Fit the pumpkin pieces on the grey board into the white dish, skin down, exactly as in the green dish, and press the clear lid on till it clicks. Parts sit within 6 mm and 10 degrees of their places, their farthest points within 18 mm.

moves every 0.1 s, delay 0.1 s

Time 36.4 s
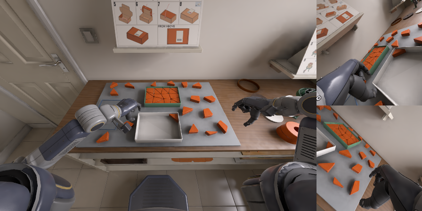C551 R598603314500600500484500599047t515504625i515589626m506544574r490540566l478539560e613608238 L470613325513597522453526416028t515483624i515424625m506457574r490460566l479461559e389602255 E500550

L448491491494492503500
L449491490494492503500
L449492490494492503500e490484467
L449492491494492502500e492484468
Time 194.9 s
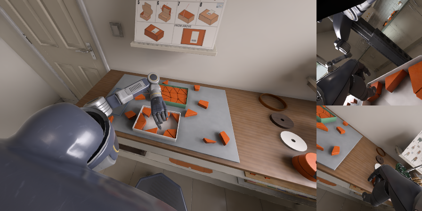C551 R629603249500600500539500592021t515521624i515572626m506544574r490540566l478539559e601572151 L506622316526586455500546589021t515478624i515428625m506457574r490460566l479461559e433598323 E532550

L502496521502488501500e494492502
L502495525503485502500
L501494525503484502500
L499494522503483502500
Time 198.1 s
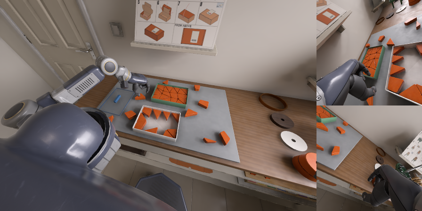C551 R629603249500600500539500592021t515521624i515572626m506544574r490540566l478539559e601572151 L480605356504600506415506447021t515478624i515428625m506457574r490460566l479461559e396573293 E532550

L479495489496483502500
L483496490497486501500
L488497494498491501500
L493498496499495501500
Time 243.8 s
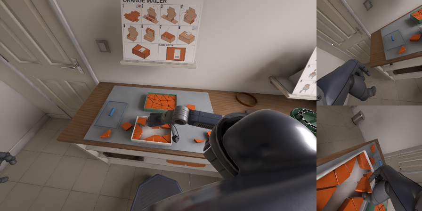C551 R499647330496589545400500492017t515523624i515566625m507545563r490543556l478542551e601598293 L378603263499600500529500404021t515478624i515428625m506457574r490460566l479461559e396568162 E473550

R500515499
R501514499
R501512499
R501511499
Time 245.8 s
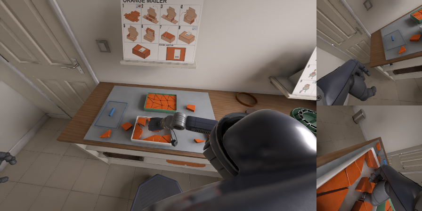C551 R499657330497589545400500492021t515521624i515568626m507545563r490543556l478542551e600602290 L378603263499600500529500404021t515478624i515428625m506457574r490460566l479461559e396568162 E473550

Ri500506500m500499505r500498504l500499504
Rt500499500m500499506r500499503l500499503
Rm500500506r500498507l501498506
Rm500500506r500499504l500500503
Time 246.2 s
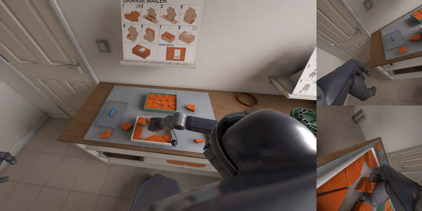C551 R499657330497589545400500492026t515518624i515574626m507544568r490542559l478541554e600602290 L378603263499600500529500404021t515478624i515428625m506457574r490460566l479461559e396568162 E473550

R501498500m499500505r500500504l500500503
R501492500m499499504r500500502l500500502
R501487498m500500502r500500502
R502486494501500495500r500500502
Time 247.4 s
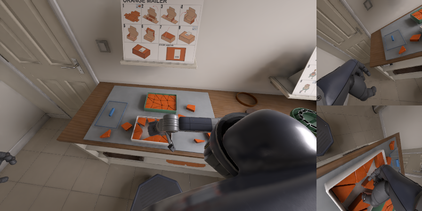C551 R505654322527584548406534493026t515519624i515575626m506543574r490540566l479539560e592603301 L378603263499600500529500404021t515478624i515428625m506457574r490460566l479461559e397568162 E473550

R503503512
R503500513
R503499511
R502499507
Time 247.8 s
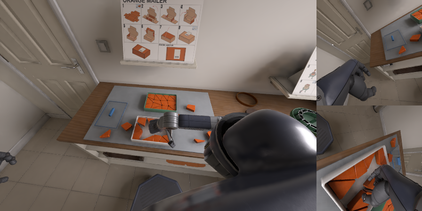C551 R505655327527584548406534492026t515519624i515575626m506543574r490540566l479539560e592602301 L378603263499600500529500404021t515478624i515428625m506457574r490460566l479461559e396568162 E473550

R501500504
hold
R501499499
R501497498
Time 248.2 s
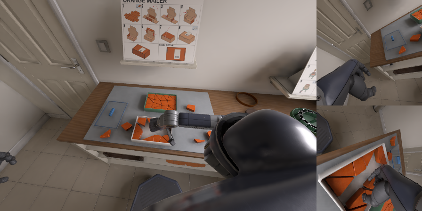C551 R506655329526584548406534492026t515519624i515575626m506543574r490540566l479539560e593601302 L378603263499600500529500404021t515478624i515428625m506457574r490460566l479461559e397568162 E473550

R501493497
R500485495
R499478493
R500479494
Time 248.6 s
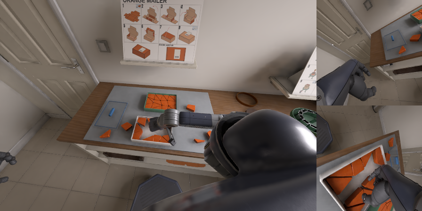C551 R505649327526584548406534492026t515519624i515575626m506543574r490540566l479539560e592600303 L378603263499600500529500404021t515478624i515428625m506457574r490460566l479461559e396568162 E473550

R501483495
R501490497
hold
hold
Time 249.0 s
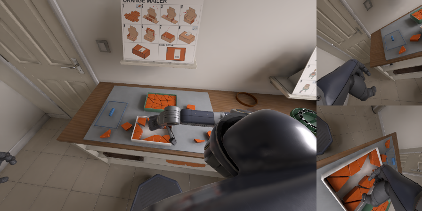C551 R505645326526584548406534492026t515519624i515575626m506543574r490540566l479539560e592599305 L378603263499600500529500404021t515478624i515428625m506457574r490460566l479461559e396568162 E473550

hold
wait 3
Re500493505
Re500479515
Re499468522
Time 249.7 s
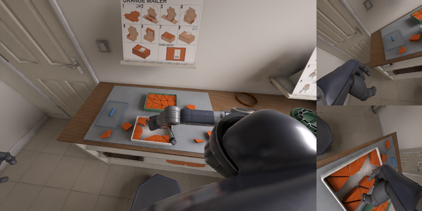C550 R505645326527584548406534493026t515519624i515575626m506543574r490540566l479539560e592594308 L378603263499600500529500404021t515478624i515428625m506457574r490460566l479461559e396568162 E473550

Re497464523
Re495463521
Re493464519
Re491463518
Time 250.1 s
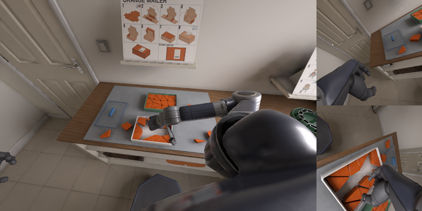C551 R505645326527584548406534493026t515519624i515575626m506543574r490540566l479539560e591579317 L378603263499600500529500404021t515478624i515428625m506457574r490460566l479461559e396568162 E473550

Re488465516
Re490472512
hold
hold
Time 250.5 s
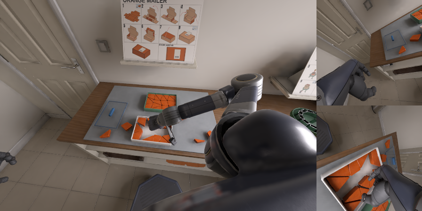C551 R505644326527584548406534492026t515519624i515575626m506543574r490540566l479539560e587567322 L378603262499600500529500404021t515478624i515428625m506457574r490460566l479461559e397568162 E473550

hold
R499499501500503500500t500496500i500504500
R496499503499506500500t500488500i500512500
R493499505499511501500t500482500i500518500
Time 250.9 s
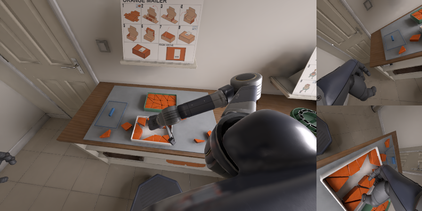C551 R505644326528584547406534495029t515517624i515577626m506543574r490540566l479539560e587568322 L378602262499600500529500404021t515478624i515428625m506457574r490460566l479461559e396568162 E473550

R490498507499515502500
R489498508498517502500
R488498509498518501500
R488499508499518502500
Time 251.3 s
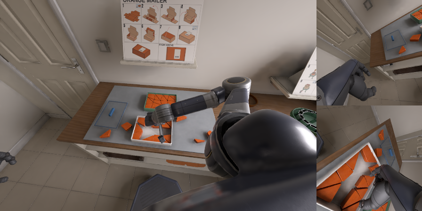C551 R500644330537586535407532519053t515500624i515593626m506543574r490540566l479539560e579575326 L378602262499600500529500404021t515478624i515428625m506457574r490460566l479461559e397568162 E473550

R488499508499518502500
R488499508499518502500e480511506
R488499507499518503500e480507506
R488499507499518503500e481510504
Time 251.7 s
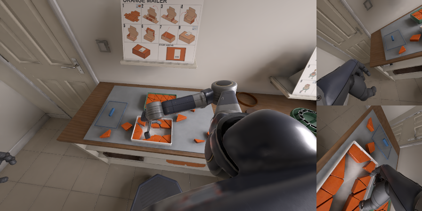C551 R494644333542588523415529543054t515500624i515593626m506543574r490540566l479539560e571580328 L378603262499600500529500404021t515478624i515428625m506457574r490460566l479461559e397568162 E473550

R488499507499518503500e481511503
R489499507500518503500e481509503
R489499507500518503500
R489499507500518503500
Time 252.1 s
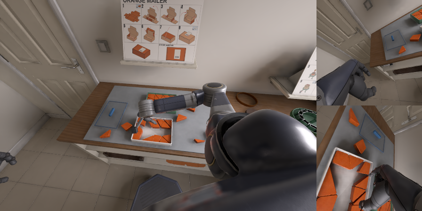C551 R490644335543590511427527563054t515500624i515593626m506543574r490540566l479539560e565583329 L378603262499600500529500404021t515478624i515428625m506457574r490460566l479461559e397568162 E473550

R489499508500518503500
R489500508500518503500
R489500507500518503500
R489499507500518503500e481504501
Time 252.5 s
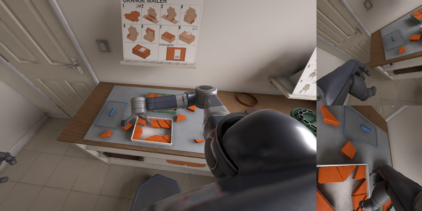C551 R484644339539592498448524582054t515500624i515593626m506543574r490540566l479539560e555588330 L378603262499600500529500404021t515478624i515428625m506457574r490460566l479461559e397568162 E473550

R489499507501518503500e481502501
R489499506501518503500e481503500
R489499506501518503500e482503500
R489499505502518504500
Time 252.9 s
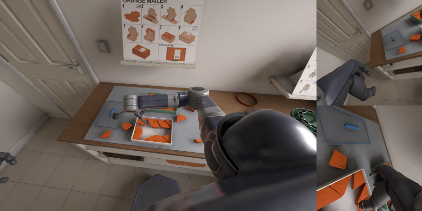C551 R478644342533594488472522594054t515500624i515593626m506543574r490540566l479539560e547590330 L379603262499600500529500404021t515478624i515428625m506457574r490460566l479461559e397568162 E473550

R488499504502518504500
R488500503502517504500
R488500502503517504500
R488499502503518503500
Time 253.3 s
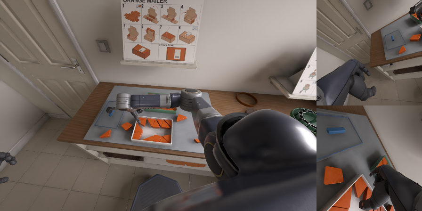C551 R472644343524596484497517598054t515500624i515593626m506543574r490540566l479539560e539592329 L379603262499600500529500404021t515478624i515428625m506457574r490460566l479461559e397568162 E473550

R488499502503518503500
R488499501503518504500
R487499499504517504500e480500496
R486499496505517504500e478499496
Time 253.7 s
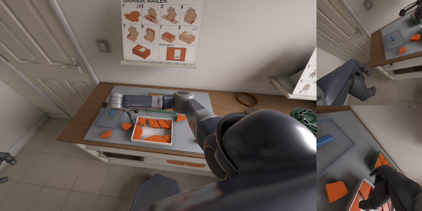C551 R465644344514598483523513596054t515500624i515593626m506543574r490540566l479539560e531593327 L379603262499600500529500404021t515478624i515428625m506457574r490460566l479461559e397568162 E473550

R485499494506517504500e477501494
R484500492506517504500e477502492
R484501490506516504500
R484505486508515504500
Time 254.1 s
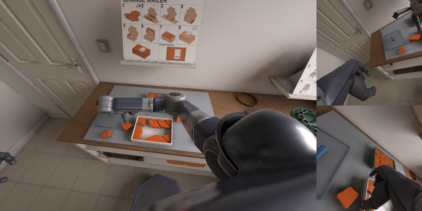C551 R458644341505599489547507588054t515500624i515593626m506543574r490540566l479539560e521593324 L379603262499600500529500404021t515478624i515428625m506457574r490460566l479461559e397568162 E473550

R484509483508513503500
R487510485507510503500
R492508489505506502500
R497504494
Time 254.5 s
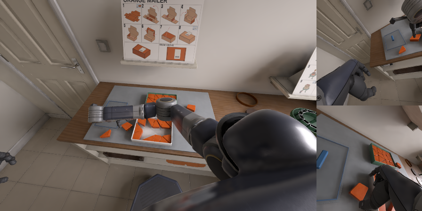C551 R451648335500600499560500580054t515500624i515593626m506543574r490540566l479539560e513596319 L379603262500600500529500404021t515478624i515428625m506457574r490460566l479461559e397568162 E473550

R500501498
hold
hold
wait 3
R502506499t500506500i500496500
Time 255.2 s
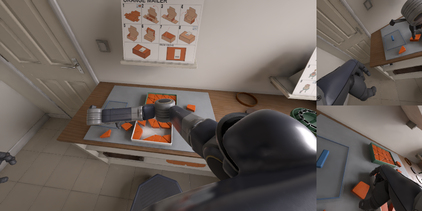C551 R451648335500600500560500580054t515500624i515593626m506543574r490540566l479539560e512596318 L379603262499600500529500404021t515478624i515428625m506457574r490460566l479461559e397568162 E473550

R502513499
R502519499
R501520499501500501500t500505500i500496500
R502516499t500505500e500503497
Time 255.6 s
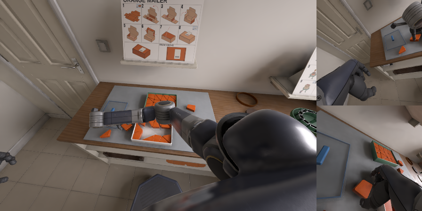C551 R451655335500600500560500580046t515505624i515590626m506543574r490540566l479539560e512599317 L379603262499600500529500404021t515478624i515428625m506457574r490460566l479461559e397568162 E473550

R502509499t500505500i500496500
Rt500504500i500496500
Rt500504500i500496500
Rt500504500i500496500
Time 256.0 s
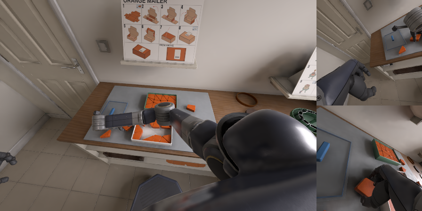C551 R451659335500600500560500580037t515512624i515584626m506543574r490540566l479539560e512600316 L379603262499600500529500404021t515478624i515428625m506457574r490460566l479461559e397568162 E473550

Ri500496500
Rt500503500i500496500
Rt501503500i500495500
Rt501504500i500495500
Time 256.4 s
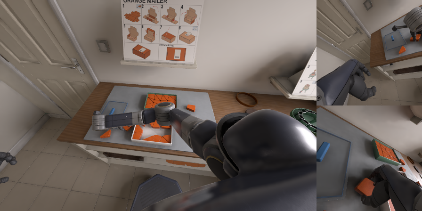C551 R451659335500600500560500580032t514515624i515580626m506543574r490540566l479539560e513600316 L379603262499600500529500404021t515478624i515428625m506457574r490460566l479461559e397568162 E473550

Ri500495500
Rt500502500i500497500
Rt500506499i501493499m500500498r500500498l500501498
Rt500511499i501489498m500500497r500500497l501500497
Ri501489498m500500497l501500497
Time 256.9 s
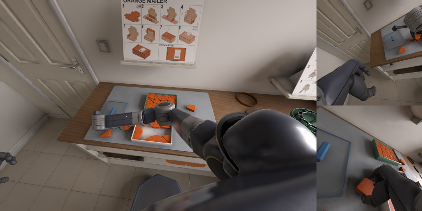C551 R451659335500600500560500580029t515516624i515577626m506543573r490540565l479539559e513600316 L379603262499600500529500404021t515478624i515428625m506457574r490460566l479461559e397568162 E473550

R501495500t500513498i501488498m500500497r500500497l501500497
R501488499t501513498m500500497r500500497
R501478499m500500497l500500498
R501471500m500500497r500500497l500500498
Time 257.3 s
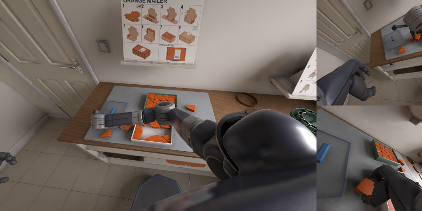C551 R451656335500600500560500580028t515516624i515576625m506543570r490540562l479539555e513599317 L379603262499600500529500404021t515478624i515428625m506457574r490460566l479461559e397568162 E473550

R501472500
R502479499m500500497r500501497l500501498
R501488499
R501496500m500500497l500501498
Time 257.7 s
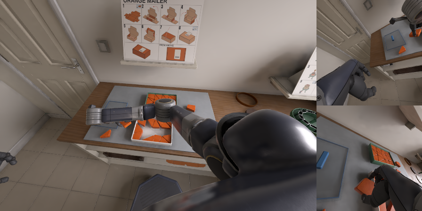C551 R451645335500600500560500580028t515517624i515576625m506544567r490540559l479540553e513596319 L379603262499600500529500404021t515478624i515428625m506457574r490460566l479461559e397568162 E473550

hold
Rm500501498r500501499l500501499
R502499500500499500500
R502499502500497500500
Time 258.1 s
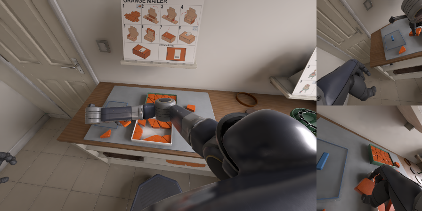C551 R451645335500600500559500581029t515517624i515576625m506544563r490541557l478541551e513596319 L379603262500600500529500404021t515478624i515428625m506457574r490460566l479461559e397568162 E473550

R502499506500494500500r499501499
R503498512500489500500e510494509
R503497516500485500500e515493512
R504497517500483500500e517495511
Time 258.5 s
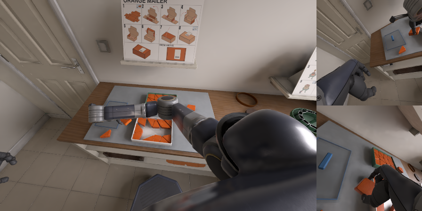C551 R452644340500600500546500589029t515517624i515576625m506544563r490542556l478541551e517594322 L379603262500600500529500404021t515478624i515428625m506457574r490460566l479461559e397568162 E473550

R506498516500482500500e521496511
R507499513500481501500e524497510
R508499511500481501500e525498509
R508499510500482500500e525498508
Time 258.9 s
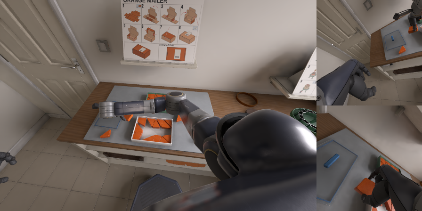C551 R454644346500600500519500598029t515517624i515576625m506544563r490542556l478541551e527593327 L379603262499600500529500404021t515478624i515428625m506457574r490460566l479461559e397568162 E473550

R508499510500482500500e525497507
R508499510500482500500e526497506
R509499510500482500500e526497505
R509499510500481501500e526497504
